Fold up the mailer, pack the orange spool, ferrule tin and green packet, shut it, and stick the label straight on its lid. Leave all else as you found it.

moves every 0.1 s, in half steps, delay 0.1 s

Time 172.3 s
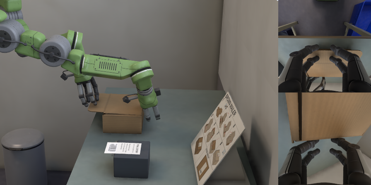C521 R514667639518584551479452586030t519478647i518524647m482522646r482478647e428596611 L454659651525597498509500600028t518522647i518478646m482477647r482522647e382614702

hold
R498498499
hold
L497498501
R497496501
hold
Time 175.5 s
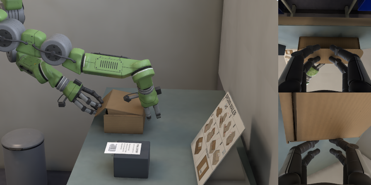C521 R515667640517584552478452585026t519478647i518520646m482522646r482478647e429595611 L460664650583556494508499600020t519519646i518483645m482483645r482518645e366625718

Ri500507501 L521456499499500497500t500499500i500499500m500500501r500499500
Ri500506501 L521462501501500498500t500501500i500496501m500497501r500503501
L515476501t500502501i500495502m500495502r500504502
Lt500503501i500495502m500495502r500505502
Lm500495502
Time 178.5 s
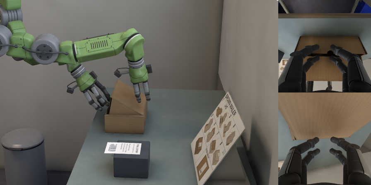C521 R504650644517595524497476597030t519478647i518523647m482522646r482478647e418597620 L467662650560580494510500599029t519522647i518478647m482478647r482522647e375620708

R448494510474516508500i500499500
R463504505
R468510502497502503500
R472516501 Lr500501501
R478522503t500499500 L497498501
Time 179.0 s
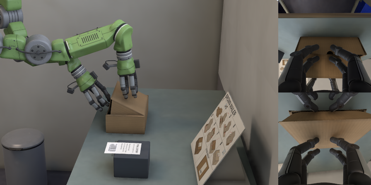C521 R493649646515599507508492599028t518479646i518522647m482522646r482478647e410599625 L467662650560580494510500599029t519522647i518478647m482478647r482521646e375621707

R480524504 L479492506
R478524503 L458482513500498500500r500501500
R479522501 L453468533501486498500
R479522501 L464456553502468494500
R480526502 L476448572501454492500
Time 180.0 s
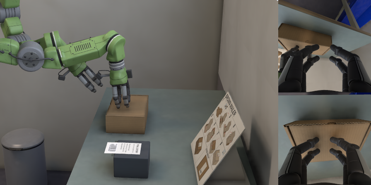C521 R486659647514599507508492599028t519478647i518522647m482522646r482478647e403605625 L457648668562577516475500597029t519522647i518478647m482478647r482522647e368618714

R518436497
hold
R500494500t499500499
hold
R498498499
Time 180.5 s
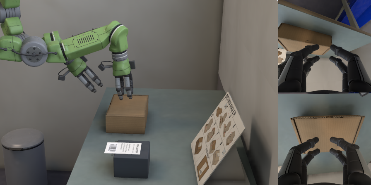C521 R489650647514599507508492599029t518478647i518522647m482522646r482478647e406601625 L457648668562576516475500597029t519522647i518478647m482478647r482522647e368618714

B498501493
B494503478
B490506460
B486508445
B484509436
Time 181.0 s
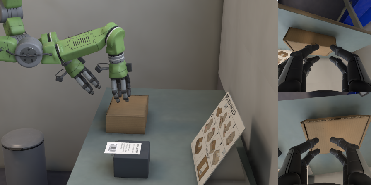C521 R485650637514599506516492598029t518478646i518522647m482522646r482478647e401601623 L455649661563577511483500598029t519522647i518478647m482478647r482522647e369618714

B482510432
B483510435
B485508443
B489506456
B493504472
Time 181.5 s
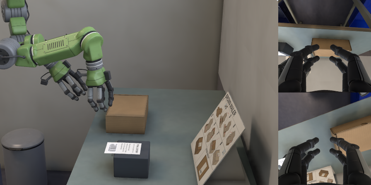C521 R467650613516599503537492592029t518478646i518522647m482522646r482478647e383600617 L443648643565576497505500600029t519522647i518478647m482478647r482522647e372618713

hold
hold
hold
hold
hold
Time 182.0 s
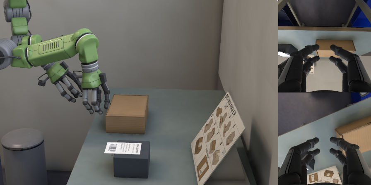C521 R465650610516599502540492591029t518478646i518522647m482522646r482478647e379600617 L442649640564577495508500600029t519522647i518478647m482478647r482522647e372618713

hold
hold
hold
hold
R473498493508510496500i500498500m500499500r500502500 Lt500499500i500501500m500501500r500499500
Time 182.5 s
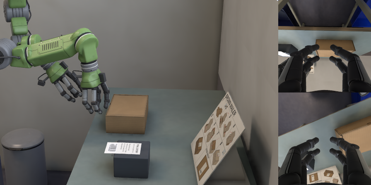C521 R464650610516599502540492591029t518478646i518522647m482522646r482478647e379600617 L441648641564576495508500600029t519522647i518478647m482478647r482522647e372618713

R450498486515522492500t500504499i500493498m500493498r500507498
R455508470523534482500t500501500i500499500m500499500r500501500
R480518460528542473500t500502500i500496499m500497499r500503499
R497524451531546468500t500499501i500503501m500503501r500497501
R507522447530546466500 L509500499499500502500
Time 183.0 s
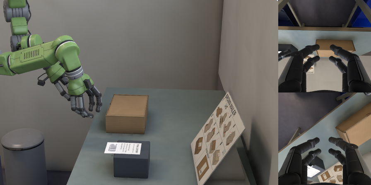C521 R458652604532594513559470575023t518480646i518518646m482518646r482482646e366607614 L441648641564576495508500600027t519521647i518479647m482479647r482521647e372618713

R509520442528546465500 L550500489502500513500
R505516439526546464500 L594498482502500526500
R501514433527546463500 L621494491502500532500
R496510429526546460500 L626492508502500532500
R493508424524546459500 L622490527503502530500
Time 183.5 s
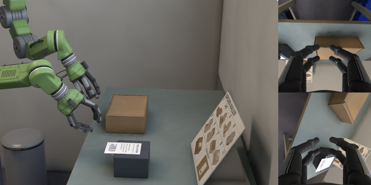C521 R460656587565574515567435536027t518479647i518521647m482521646r482480647e352616612 L460649638550587496508500600027t519521647i518479647m482479647r482521647e381616701

R495508420522544459500 L615488546501502528500
R502510410519542456500 L610486563502500526500
R510514406515538454500 L602484574503500524500
R521524423509528465500 L591482581501500521500
R529532451505518478500 L580482583502500520500
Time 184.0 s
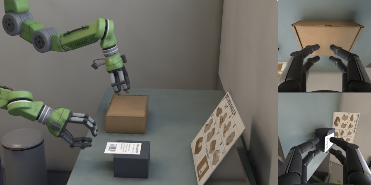C521 R462658565590544498544410501027t518479647i518521647m482521646r482480647e344623613 L488646652527596498509500600027t519521647i518479647m482479647r482521647e405606691

R523522480501510490500 L571484586503500518500
R509508497 L560484581501500515500
R499496504498500499500 L533488553
R497496503
L497498503
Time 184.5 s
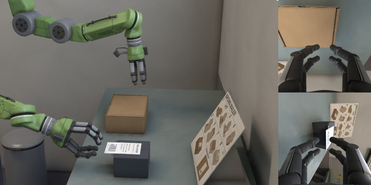C521 R466662560592538493538407497027t518479647i518521647m482521646r482480647e347625610 L503643670514599498509500600027t519521647i518479647m482479647r482521647e422596695

hold
hold
hold
R501498503
hold
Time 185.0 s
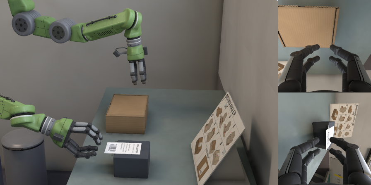C521 R466662560592538493538407497027t518479647i518521647m482521646r482480647e347625610 L503643670515599499509500600027t519521647i518479647m482479647r482521647e422596695

R499498502
hold
hold
R517502499t500505500i500495500m500495500r500505500 L498498499499500502500
R537506497
R547508497t500505500i500495500m500495500r500505500
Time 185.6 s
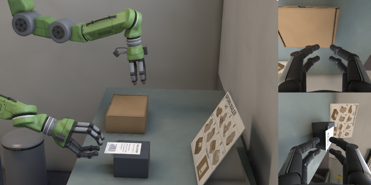C521 R468662560592538493538407497022t518481647i518519647m482519647r482481647e348625610 L503643669514599499509500600027t519521647i518479647m482479647r482521647e422596695

R542508499t500505500i500495500m500495500r500505500
R525502500t500505500i500495500m500495500r500505500
Rt500505500i500495500m500495500r500505500
R497498501t500505500i500495500m500495500r500505500
Rt500505500i500495500m500495500r500505500
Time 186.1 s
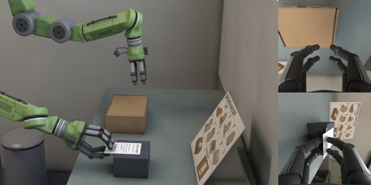C521 R476664559592538493538407497007t518489647i518512647m482512647r482489647e355623606 L503643669514599499509500600027t519521647i518479647m482479647r482521647e422596695

Rt500505500i500495500m500495500r500506500 L497500501
Rt500504500i500494500m500495500r500505500
Rt500502499i500496498m500496498r500504498
Rt500505496i500491495m500491495r500508495
hold
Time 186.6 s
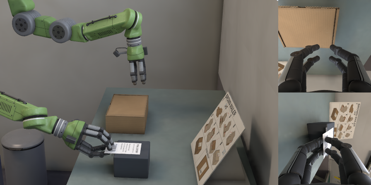C521 R476664559592538493538407497000t518493647i518508647m482508647r482494647e355623606 L503643669514599499509500600027t519521647i518479647m482479647r482521647e422596695

Rm500493497r500507497
R496496501t500505498i500493497r500506497
R493478502
R487452502
R473406504
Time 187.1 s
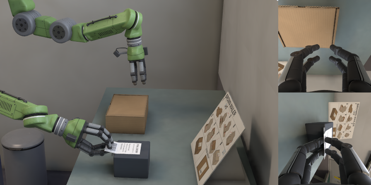C521 R476661560592538493538407497000t518494646i518507646m482507646r482494646e355623606 L503643669514599499509500600027t519521647i518479647m482479647r482521647e422596695

R458370505
R446372516
R445404533
R486448567499500496500
R535482598500498494500
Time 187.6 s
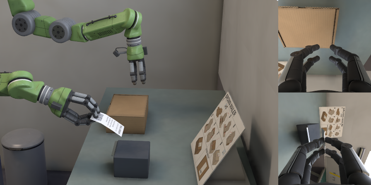C521 R465635564592538492538407497000t518494646i518507646m482507646r482494646e345620612 L502643670514599498509500600027t519521647i518479647m482479647r482521647e422596695

R560502619500498494500
R557506626501500492500
R532504635499500491500
R507500639499500491500
R496498640499500491500
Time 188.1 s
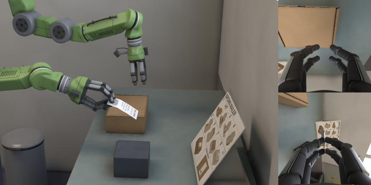C521 R477636596594532492532405498000t518494646i518507646m482507646r482494646e343620618 L503643669514599499509500600027t519521647i518479647m482479647r482521647e422596695

R501500639501498492500
R501500639501498492500
R501504639500500494500
R501508639498500493500
R507510633501500492500
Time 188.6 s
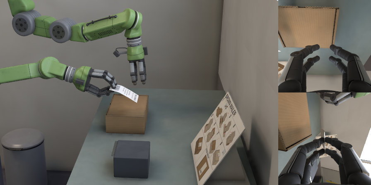C521 R477636632596526492526404498000t518494646i518507646m482507646r482494646e340621623 L503643669514599499509500600027t519521647i518479647m482479647r482521647e422596695

R526530607500500494500
R545544576
R536534539
hold
hold
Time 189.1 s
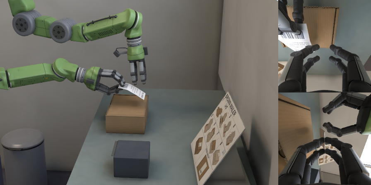C521 R484643653597523491523403499000t518494646i518507646m482507646r482494646e351624630 L503643670514599498509500600027t519521647i518479647m482479647r482521647e422596695

hold
hold
hold
R499500497
R497500497
